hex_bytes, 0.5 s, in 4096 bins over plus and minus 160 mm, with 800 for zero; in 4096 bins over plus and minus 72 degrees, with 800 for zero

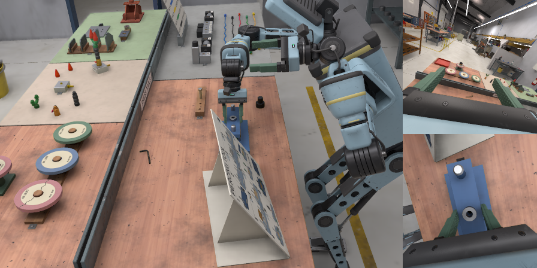R 66 913 1511, -1 96 -28, -100 0 5, 50. L 119 501 1172, -99 7 16, 14 -16 98, 110. Base. Camera 1013, -4 54 84, 100 7 0

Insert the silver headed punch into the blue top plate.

7FC7F683E8008008006FE800800800800800800000800800800
